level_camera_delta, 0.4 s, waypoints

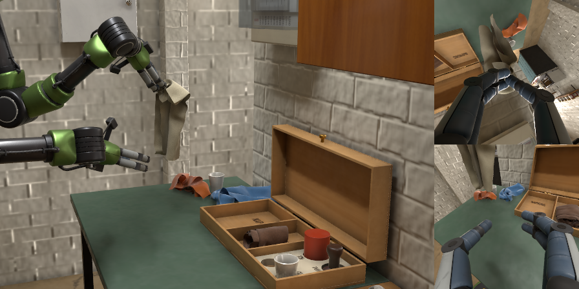R -210 366 1392, 56 40 73, 80 0 -61, 50, tips 0 -34 145, 12 33 146, -12 33 147. L -162 195 1588, 43 76 49, -20 -44 87, 0, tips 0 6 143, 12 -3 145, -12 -2 146. Base. Camera 586, 0 23 97, 100 0 0

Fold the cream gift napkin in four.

R496508508502503499501t500500500i500500500m500500500 L504514505488478493500t500481489i500516491m500516491 B500500500
